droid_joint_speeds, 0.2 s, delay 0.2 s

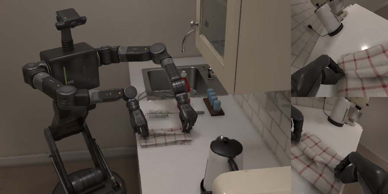R joints 85 -7 -93 67 46 -80 101, 561 133 933, 7 15 -99, 95 -33 1, 0, tips 16 39 125, 24 49 125, 6 48 124, -10 43 56, -22 42 51. L joints 101 43 -118 67 97 -35 18, 653 314 935, 0 -6 -100, -99 14 -1, 0, tips 15 -48 123, 23 -45 124, 5 -47 124, -10 -43 56, -22 -41 51. Torso joints 307. Base. Camera 1801 -654 1875, -75 48 -45, 56 83 -4

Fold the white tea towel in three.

[0.00, -0.01, 0.00, -0.03, 0.00, 0.01, -0.02, 1.00, 0.000, 0.000, 0.000, 0.000, 0.000, 0.000, 0.000, 0.000, 0.000, 0.000, 0.000, 0.000, 0.000, 0.000, 0.000, -0.03, -0.02, 0.02, -0.06, 0.04, 0.00, -0.06, 1.00, 0.000, 0.000, 0.000, 0.000, 0.000, 0.000, 0.000, 0.000, 0.000, 0.000, 0.000, 0.000, 0.000, 0.000, 0.000, -0.001, 0.000, 0.000, 0.00]
